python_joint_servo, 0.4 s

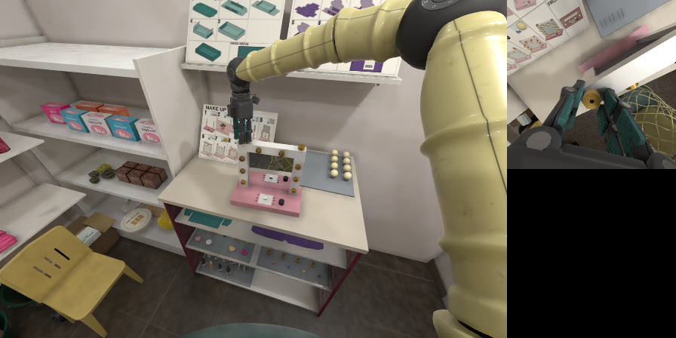R joints 127 6 49 79 137 70 108, 814 84 289, -1 0 -100, -85 -52 0, 33. Torso joints 676. Base. Camera 136 4 676, 78 4 -63, 5 -100 0
arm.servo_j([2.220, 0.111, 0.861, 1.374, 2.387, 1.224, 1.892])
arm.gripper.move(0.033)
torso.move(0.676)
base.move(0.000, 0.000, 0.000)

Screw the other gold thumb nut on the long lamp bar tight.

arm.servo_j([2.135, 0.172, 1.008, 1.376, 2.231, 1.305, 1.118])
torso.move(0.677)
